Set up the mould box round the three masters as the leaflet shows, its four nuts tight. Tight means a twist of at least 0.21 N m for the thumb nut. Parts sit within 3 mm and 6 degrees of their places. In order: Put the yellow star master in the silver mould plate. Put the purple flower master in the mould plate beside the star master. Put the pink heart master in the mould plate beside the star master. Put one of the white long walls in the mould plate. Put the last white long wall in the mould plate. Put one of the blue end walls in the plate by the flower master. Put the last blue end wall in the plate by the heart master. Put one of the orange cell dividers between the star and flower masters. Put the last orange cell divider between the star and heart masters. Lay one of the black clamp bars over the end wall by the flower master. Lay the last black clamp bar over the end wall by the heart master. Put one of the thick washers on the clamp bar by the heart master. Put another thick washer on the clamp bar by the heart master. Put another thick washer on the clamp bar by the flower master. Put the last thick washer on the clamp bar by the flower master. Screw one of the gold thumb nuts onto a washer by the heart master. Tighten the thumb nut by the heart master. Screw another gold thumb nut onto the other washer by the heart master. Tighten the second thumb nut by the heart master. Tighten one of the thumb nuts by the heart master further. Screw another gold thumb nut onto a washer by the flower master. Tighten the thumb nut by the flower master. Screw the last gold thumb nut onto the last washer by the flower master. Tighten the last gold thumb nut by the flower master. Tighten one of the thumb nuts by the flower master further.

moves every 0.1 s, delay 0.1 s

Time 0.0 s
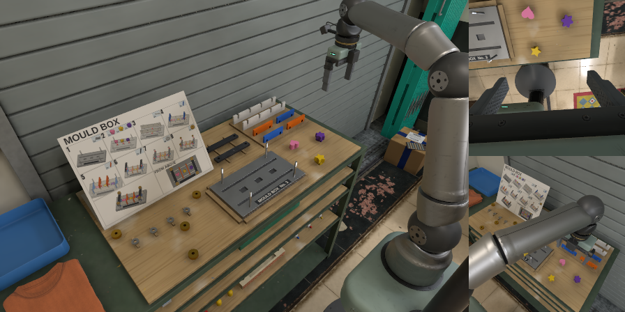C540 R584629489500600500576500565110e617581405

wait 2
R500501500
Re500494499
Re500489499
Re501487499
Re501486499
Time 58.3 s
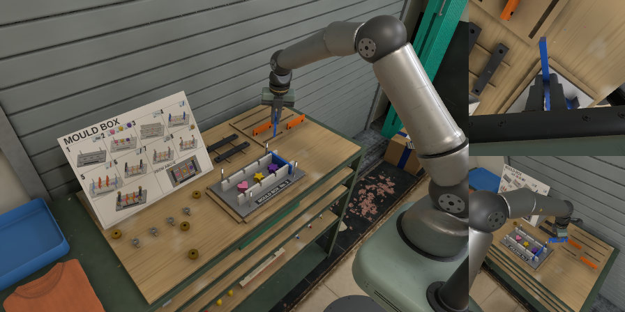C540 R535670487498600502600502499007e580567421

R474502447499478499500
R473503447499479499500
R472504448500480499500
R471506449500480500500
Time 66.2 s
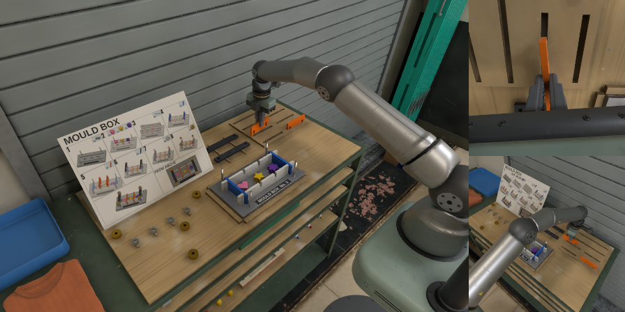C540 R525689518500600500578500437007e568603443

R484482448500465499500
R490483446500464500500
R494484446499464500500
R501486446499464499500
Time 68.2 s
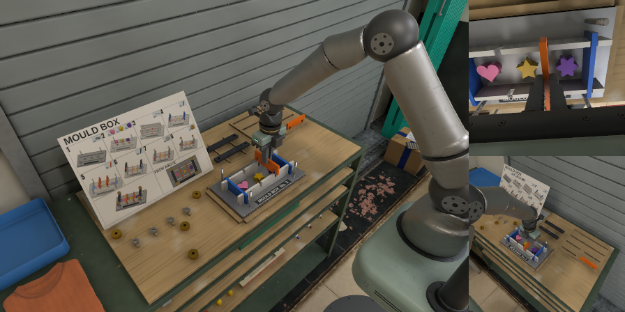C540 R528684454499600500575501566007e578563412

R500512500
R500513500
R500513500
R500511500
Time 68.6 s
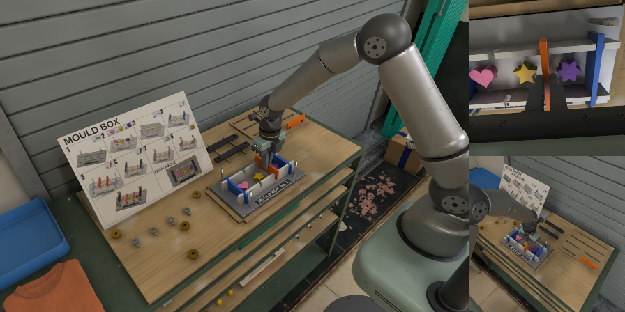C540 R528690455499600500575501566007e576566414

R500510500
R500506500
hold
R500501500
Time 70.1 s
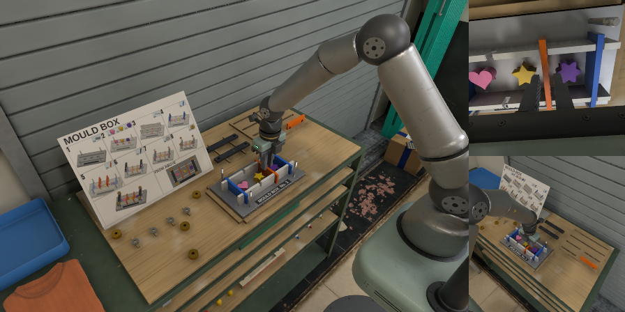C540 R528688455499600501576500565018e576565414

R516480535499517500500
R521485547500523500500
R523490553500527500500
R525494554500529500500
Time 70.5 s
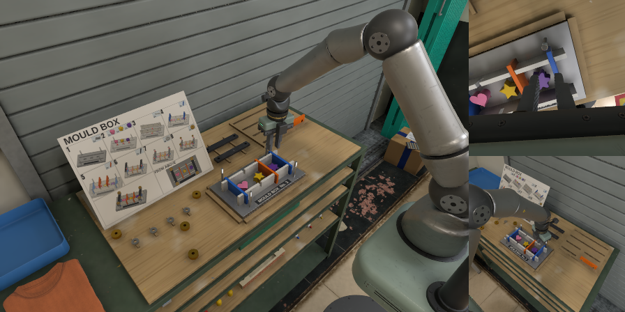C540 R536679472499600500592501540021e581564416

R525498554500530500500
R524500553500531500500
R525501553500531500500
R525503554500531500500
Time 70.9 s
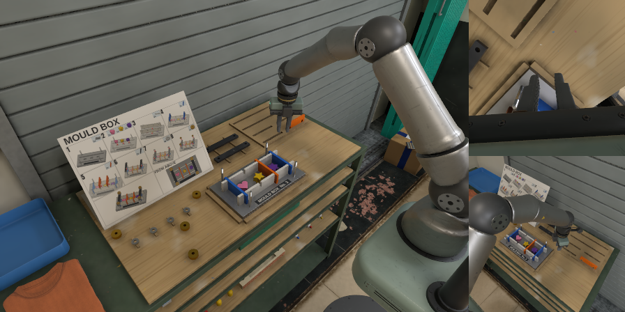C540 R547678496499600500600501494021e581570426

R525506554500531500500
R524508553500530499500
R524510552500528499500
R523513550501526500500
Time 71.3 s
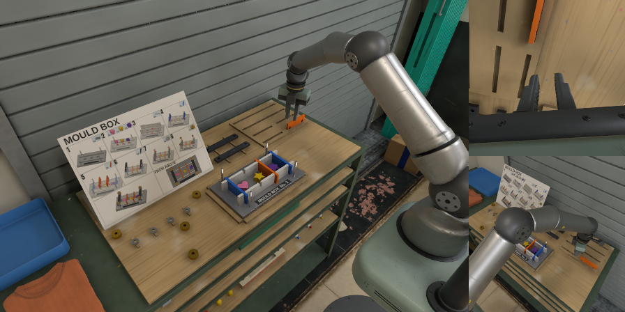C540 R559682522500600499583499445021e582586443

R519517542501521500500
R515518532501516500500
R508517519501510500500
R504514509
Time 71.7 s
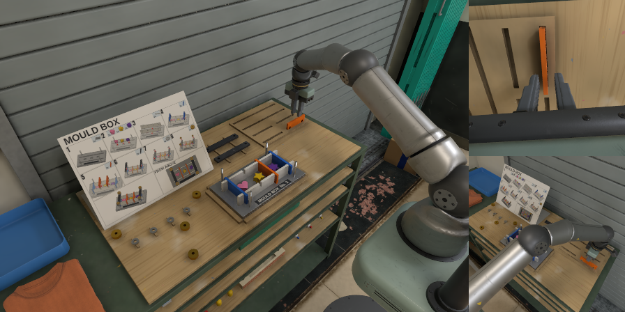C540 R566689537500600500567500425021e585600454

R501507504500501500500
R501502501
hold
hold
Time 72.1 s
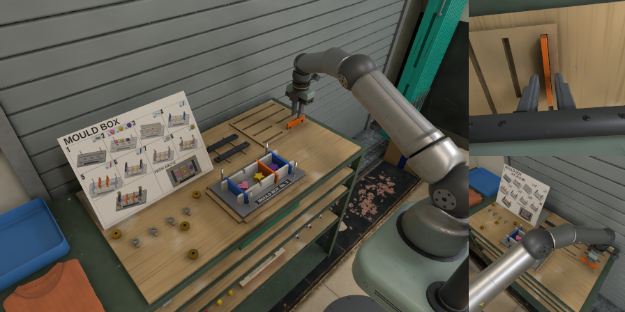C540 R567691538500600500566499425021e585602455

R499508500
R500515499
R500517499
R500513500501500501500
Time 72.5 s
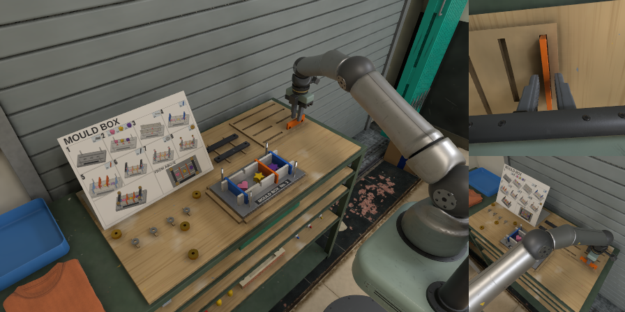C540 R566696537500600500566499425021e585605455

R500507500
R500502500500500500500
R500500500
R500501500500500500479
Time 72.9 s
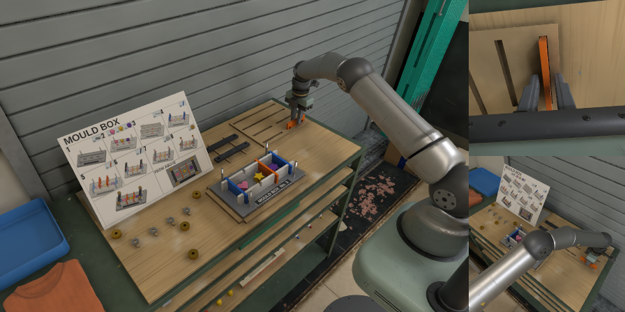C540 R566698538500600500566500425021e584605456

R500500500
hold
hold
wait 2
R500491500
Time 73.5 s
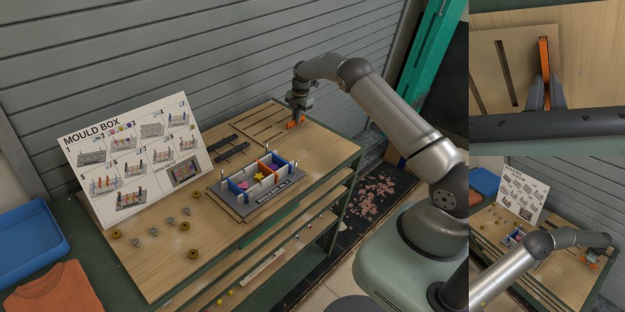C540 R566698538500600500566500425007e584605456

R499481497500499500500
R493473487500494500500
R486469475500488500500
R480470463500483499500
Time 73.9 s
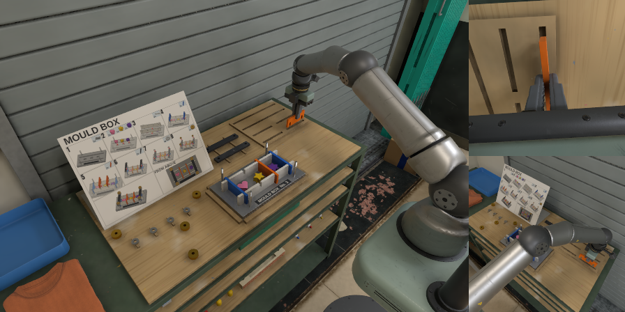C540 R564689534499600501571501429007e584599453

R475473454499480499500
R473476450499477499500
R472479449500476500500
R472482448500475500500
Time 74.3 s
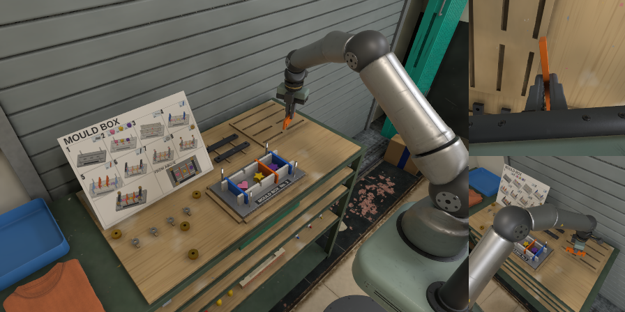C540 R553678513500600501590500455007e581581439

R472484447499474500500
R471486447499473500500
R471488447499473500500
R471490447500473499500
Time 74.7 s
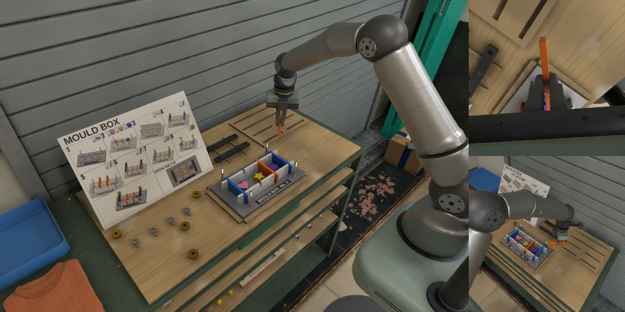C540 R539670487500600500600500500007e581566421

R471492447500474499500
R470495446499475500500
R471499446499475500500
R472505447500476500500
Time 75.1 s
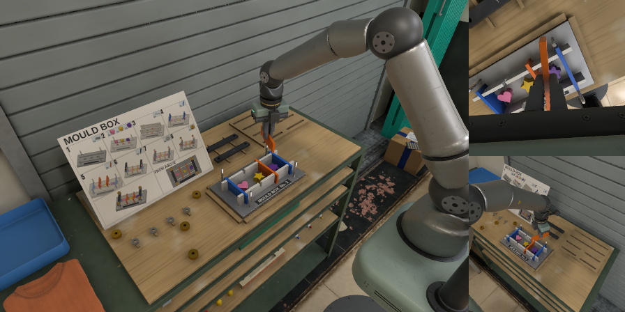C540 R526668463500600500592500539007e580561410

R472511450500479500500
R478519460499483500500
R484524471499486500500
R491522484500491500500
